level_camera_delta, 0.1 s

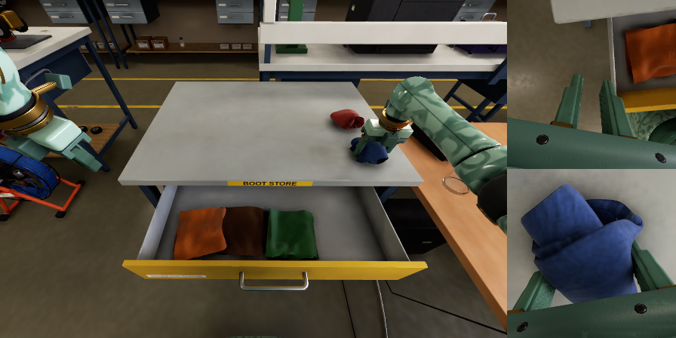R 381 442 456, 1 100 7, 99 0 -10, 71. L -346 295 276, -1 98 18, 94 7 -33, 20. Base. Head 0 49. Camera 1260, 0 75 66, 100 0 0

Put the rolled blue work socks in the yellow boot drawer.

R500500501500500500498 L500500500 B500500500 E500500
